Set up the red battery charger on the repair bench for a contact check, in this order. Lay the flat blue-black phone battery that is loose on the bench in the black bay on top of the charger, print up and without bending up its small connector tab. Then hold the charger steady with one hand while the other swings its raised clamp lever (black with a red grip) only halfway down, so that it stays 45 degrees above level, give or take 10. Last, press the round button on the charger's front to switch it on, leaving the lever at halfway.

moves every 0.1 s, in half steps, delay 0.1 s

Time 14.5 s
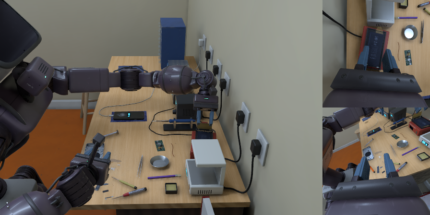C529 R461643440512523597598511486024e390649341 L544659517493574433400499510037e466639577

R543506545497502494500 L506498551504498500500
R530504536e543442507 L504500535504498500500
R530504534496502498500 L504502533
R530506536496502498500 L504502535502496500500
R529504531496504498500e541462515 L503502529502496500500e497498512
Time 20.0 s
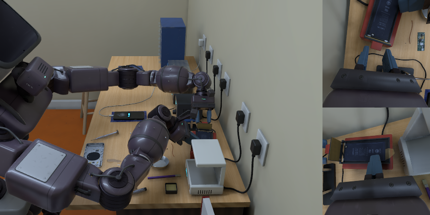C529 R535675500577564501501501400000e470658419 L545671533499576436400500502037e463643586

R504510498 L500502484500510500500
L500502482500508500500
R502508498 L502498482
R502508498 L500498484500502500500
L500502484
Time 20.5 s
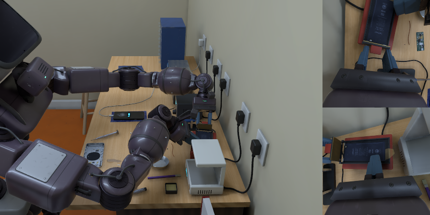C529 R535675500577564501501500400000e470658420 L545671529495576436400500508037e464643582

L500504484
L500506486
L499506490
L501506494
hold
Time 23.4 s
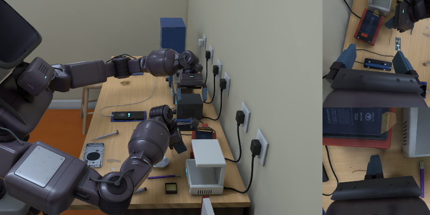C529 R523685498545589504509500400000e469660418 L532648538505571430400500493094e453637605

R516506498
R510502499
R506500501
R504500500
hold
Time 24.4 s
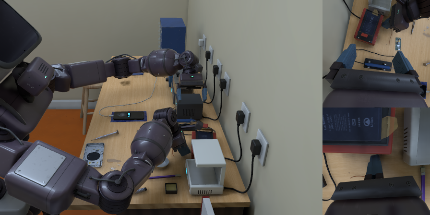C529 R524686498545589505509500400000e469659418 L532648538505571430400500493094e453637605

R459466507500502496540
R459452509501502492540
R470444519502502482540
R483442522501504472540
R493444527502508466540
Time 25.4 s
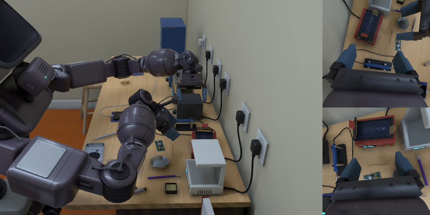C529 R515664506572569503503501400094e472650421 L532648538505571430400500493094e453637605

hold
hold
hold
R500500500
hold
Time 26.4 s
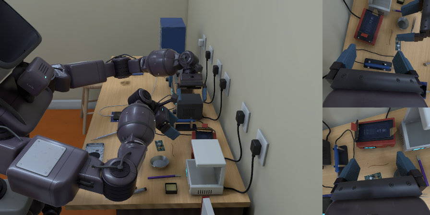C529 R515664506573568502503500400094e472650421 L532648538505571430400500493094e453637605

hold
hold
hold
hold
hold
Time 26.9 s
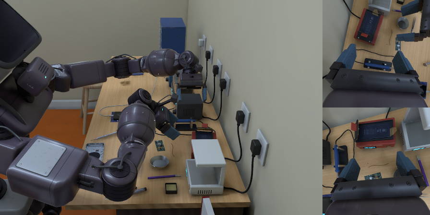C529 R515664506573568502503500400094e472650421 L532648538505571430400500493094e453637605

done
